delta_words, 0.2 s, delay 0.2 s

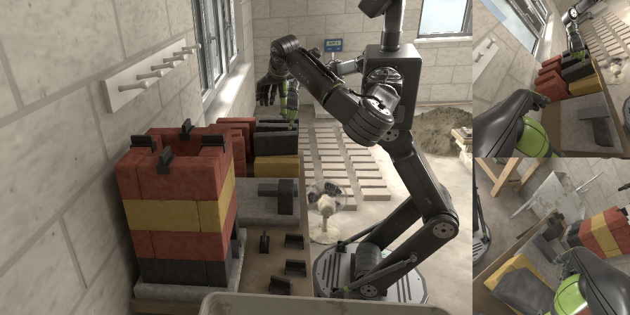R 195 567 1466, -25 97 0, -4 -1 -100, 63, tips 14 -7 124, 15 100 126, 7 43 74, -10 40 66, -22 39 59. L 104 358 1070, 0 100 1, 29 1 -96, 96, tips 15 12 123, 21 -106 124, 4 -106 125, -13 -107 122, -28 -104 102. Base. Camera 813, -3 44 90, 100 7 0

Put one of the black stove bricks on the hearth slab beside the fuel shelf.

R right 1 down 1 away 6 tipaway 0 open 1t500500500i500500500m500500499r500500499l500500500 L right 2 up 2 away 6 tipaway 0 B500500500
